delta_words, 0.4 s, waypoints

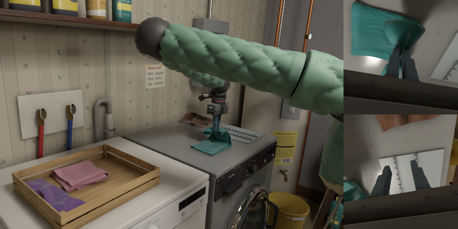R 258 332 1390, -1 100 0, 62 0 78, 38. L 221 364 1148, -1 100 -1, 67 1 75, 8. Base. Camera 449, 1 26 97, 100 -4 0

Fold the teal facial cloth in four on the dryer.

R right 0 L left 22 down 2 near 27 tipnear 4 tipleft 3 close 2 B500500500
